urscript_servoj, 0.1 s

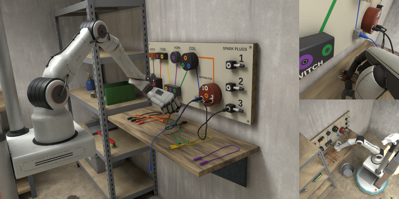R joints -27 47 90 -82 58 141, 759 171 821, 42 6 -91, 29 -95 7, 0, tips 25 52 155, 29 78 158, 9 64 90, -14 60 80, -31 59 73. Torso joints 512. Base. Camera -118 -1049 1315, 49 83 -26, 85 -52 -7
servoj([-0.4742, 0.8172, 1.5691, -1.4258, 1.0136, 2.4610])
rq_move(255)
set_thumb([0.025, 0.052, 0.155])
set_index([0.029, 0.078, 0.158])
set_middle([0.009, 0.064, 0.090])
set_ring([-0.014, 0.060, 0.080])
set_little([-0.031, 0.059, 0.073])
set_torso([0.512])
set_base([0.000, 0.000, 0.0000])

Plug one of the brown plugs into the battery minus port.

servoj([-0.5226, 0.7151, 1.6143, -1.3434, 1.0579, 2.3985])
set_thumb([0.027, 0.069, 0.146])
set_index([0.030, 0.061, 0.147])
set_ring([-0.014, 0.062, 0.079])
set_little([-0.030, 0.059, 0.073])
